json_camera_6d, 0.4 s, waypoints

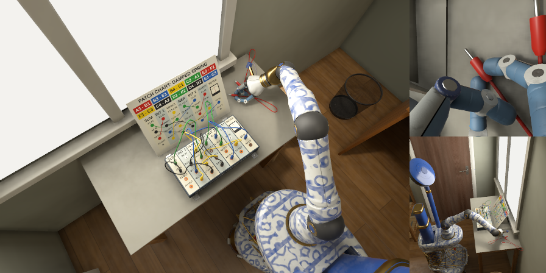R 143 -194 1132, -70 26 67, 72 26 65, 23, tips 0 28 102, 13 8 144, -12 8 144. Base. Camera 995, 1 -37 -93
{"arm": {"position": [0.143, -0.194, 1.132], "rotation": [0.009, -0.932, 0.363, 0.718, 0.259, 0.646], "gripper": 0.023, "thumb": [0.000, 0.028, 0.102], "index": [0.013, 0.008, 0.144], "middle": [-0.012, 0.008, 0.144]}, "base": [0.000, 0.000, 0.000]}

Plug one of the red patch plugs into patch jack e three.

{"arm": {"position": [0.145, -0.188, 1.149], "rotation": [0.017, -0.928, 0.371, 0.730, 0.266, 0.630], "gripper": 0.030, "thumb": [0.000, 0.028, 0.102], "index": [0.018, 0.009, 0.148], "middle": [-0.018, 0.011, 0.149]}, "base": [0.000, 0.000, -0.001]}
